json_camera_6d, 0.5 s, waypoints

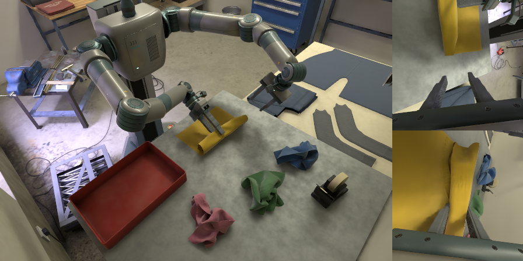R 104 15 1132, 64 77 -7, 31 -34 -89, 43. L 288 -129 1170, -31 35 89, -64 -76 8, 57. Base. Camera 887, -5 -68 -73
{"right": {"position": [0.104, 0.015, 1.132], "rotation": [0.705, -0.541, 0.459, 0.314, -0.343, -0.885], "gripper": 0.043}, "left": {"position": [0.288, -0.129, 1.170], "rotation": [-0.704, 0.543, -0.458, -0.640, -0.765, 0.078], "gripper": 0.057}, "base": [0.000, 0.000, 0.000]}

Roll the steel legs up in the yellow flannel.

{"right": {"position": [0.104, 0.015, 1.131], "rotation": [0.704, -0.546, 0.454, 0.304, -0.346, -0.888], "gripper": 0.033}, "left": {"position": [0.263, -0.110, 1.154], "rotation": [-0.704, 0.542, -0.459, -0.640, -0.765, 0.078], "gripper": 0.057}, "base": [0.000, 0.000, 0.000]}
